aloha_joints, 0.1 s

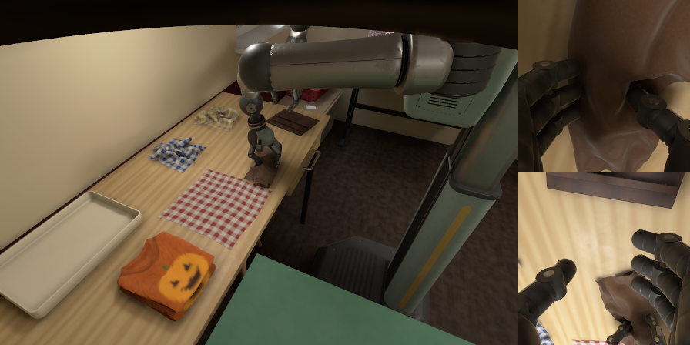R joints 106 31 -122 108 -62 -2 -13, 529 -165 922, 14 -1 -99, -99 3 -15, 48, tips 0 -34 145, 23 32 146, 0 32 147, -23 32 146. L joints 84 16 -114 80 -66 13 -7, 492 70 805, -23 -8 -97, 92 30 -25, 39, tips 0 29 145, 23 -27 146, 0 -27 146, -23 -27 147. Torso joints 765. Base. Camera 173 842 1446, 32 -70 -64, -91 -42 1
[1.472, 0.278, -1.983, 1.388, -1.147, 0.229, -0.129, 0.31, 0.000, 0.029, 0.145, 0.023, -0.027, 0.146, 0.000, -0.027, 0.146, -0.023, -0.027, 0.147, 1.853, 0.546, -2.121, 1.891, -1.089, -0.040, -0.236, 0.38, 0.000, -0.034, 0.145, 0.023, 0.032, 0.146, 0.000, 0.032, 0.147, -0.023, 0.032, 0.146, 0.765, 0.000, 0.000, 0.000]

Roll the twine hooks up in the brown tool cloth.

[1.474, 0.280, -1.986, 1.398, -1.143, 0.207, -0.121, 0.37, 0.000, 0.034, 0.145, 0.023, -0.032, 0.146, 0.000, -0.031, 0.147, -0.023, -0.031, 0.147, 1.853, 0.546, -2.121, 1.891, -1.090, -0.040, -0.236, 0.39, 0.000, -0.034, 0.145, 0.023, 0.032, 0.146, 0.000, 0.032, 0.147, -0.023, 0.032, 0.147, 0.764, 0.000, 0.000, 0.000]
